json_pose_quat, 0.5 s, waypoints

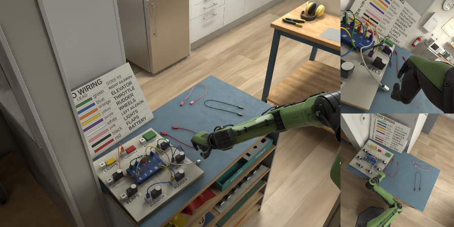R 394 -449 930, 1 -12 -99, 32 -94 11, 8, tips 18 30 106, 18 63 108, 6 44 74, -10 40 66. Base. Camera 708 399 1941, -17 -73 -66, -96 26 -4
{"arm": {"position": [0.394, -0.449, 0.930], "rotation": [0.058, 0.985, 0.164, -0.005], "gripper": 0.008, "thumb": [0.018, 0.030, 0.106], "index": [0.018, 0.063, 0.108], "middle": [0.006, 0.044, 0.074], "ring": [-0.010, 0.040, 0.066]}, "base": [0.000, 0.000, 0.000]}

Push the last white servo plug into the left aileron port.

{"arm": {"position": [0.408, -0.436, 0.889], "rotation": [0.004, 0.960, 0.202, 0.196], "thumb": [0.017, 0.030, 0.106], "index": [0.017, 0.063, 0.108]}}
